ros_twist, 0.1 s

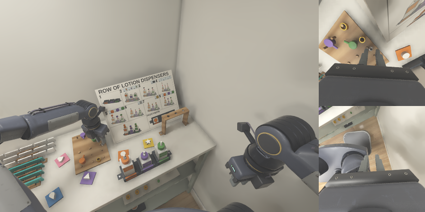R 170 -270 240, 0 0 -100, 0 -100 0, 20. L 518 204 50, 0 -1 -100, -47 -88 1, 22. Base. Camera 53 -14 697, 71 -13 -69, -17 -98 0

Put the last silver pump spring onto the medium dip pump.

right_twist: {linear: {x: 0.000, y: 0.000, z: 0.000}, angular: {x: 0.00, y: 0.00, z: 0.00}}
right_gripper: {position: 0.020}
left_twist: {linear: {x: 0.003, y: 0.000, z: -0.003}, angular: {x: 0.02, y: 0.01, z: -0.03}}
left_gripper: {position: 0.022}
cmd_vel: {linear: {x: 0.000, y: 0.000}, angular: {z: 0.00}}
